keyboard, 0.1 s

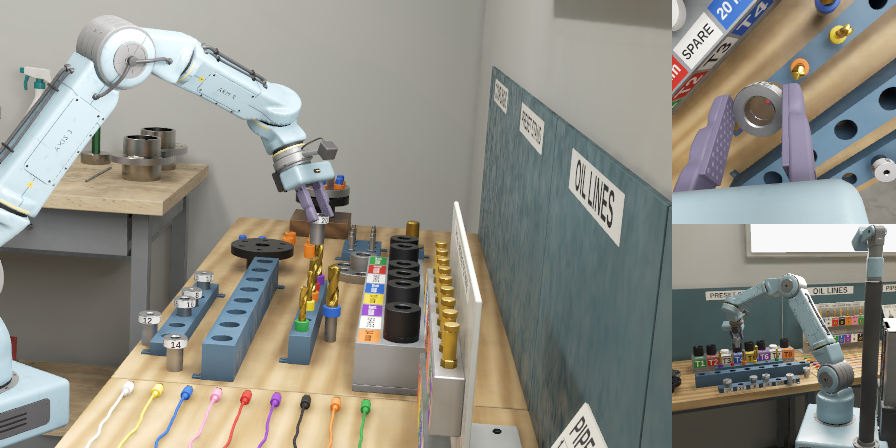R -17 367 1888, 41 87 -28, -56 0 -83, 35. Base. Camera 563, 1 20 98, 100 -6 0

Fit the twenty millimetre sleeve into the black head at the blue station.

> d23 r4 s5 x9
